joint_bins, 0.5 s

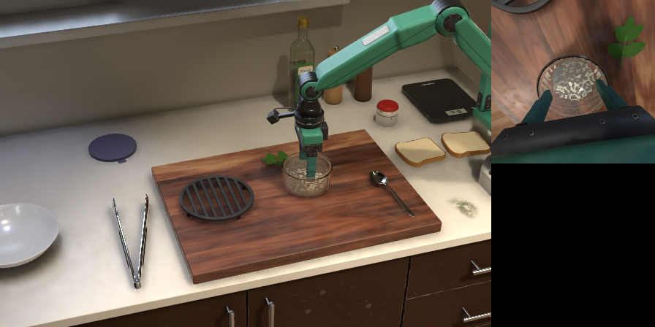R joints 12 38 85 57 -3, 520 -110 92, 0 0 -100, -16 -99 0, 83. Camera 1118 1441 1212, -23 -80 -56, -96 28 -1

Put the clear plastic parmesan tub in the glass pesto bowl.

128 128 128 128 128 170
